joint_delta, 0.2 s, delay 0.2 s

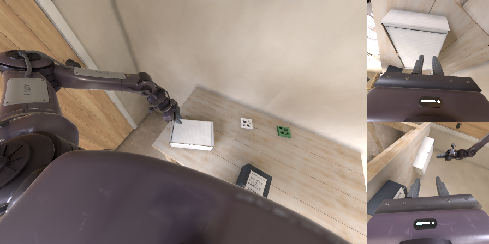R joints 29 80 -142 117 69 34 -78, 165 -206 929, 65 73 -20, -16 40 90, 40. L joints 89 61 -116 110 -40 4 -119, 447 163 918, 13 -45 -88, 97 26 0, 22. Torso joints 806. Base. Camera 116 22 1501, 48 17 -86, 34 -94 0

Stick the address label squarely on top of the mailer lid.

R192441753420642459701500 L500500501500498501503500 B500500500
